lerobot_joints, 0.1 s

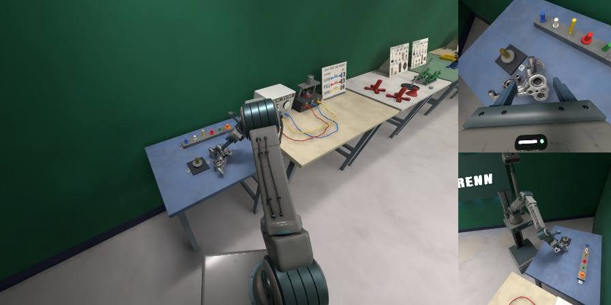R joints -9 51 -18 79 61 63 74, 697 113 917, 11 61 -78, 94 -33 -12, 76. Torso joints 511. Camera 5 144 1526, 71 -5 -70, -7 -100 0
{"j1.pos": -8.6, "j2.pos": 50.9, "j3.pos": -17.8, "j4.pos": 78.7, "j5.pos": 61.1, "j6.pos": 63.4, "j7.pos": 74.4, "grip.pos": 69, "t1.pos": 511.2}

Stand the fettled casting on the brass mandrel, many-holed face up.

{"j1.pos": -7.0, "j2.pos": 49.9, "j3.pos": -16.9, "j4.pos": 81.7, "j5.pos": 64.4, "j6.pos": 63.3, "j7.pos": 76.7, "grip.pos": 69, "t1.pos": 511.1}
